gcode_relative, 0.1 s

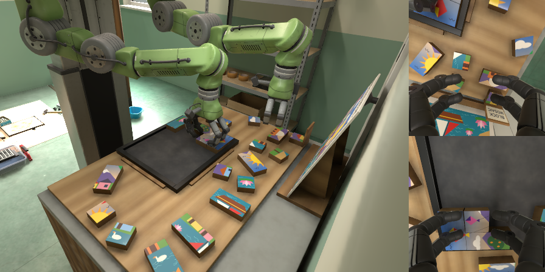R 505 16 884, 0 0 -100, -100 1 0, 48, tips 18 -32 130, 18 32 130, -18 32 130, -18 -32 131. L 661 163 951, 0 0 -100, -30 95 1, 48, tips 18 32 131, 18 -32 130, -18 -32 130, -18 32 130. Base. Camera 883 -511 1323, -49 68 -55, 79 61 5

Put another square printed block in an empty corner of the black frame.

T1 G91 G1 X-0.5 Y-0.2 Z3.6 A0.0 B0.0 C0.0 S47.9
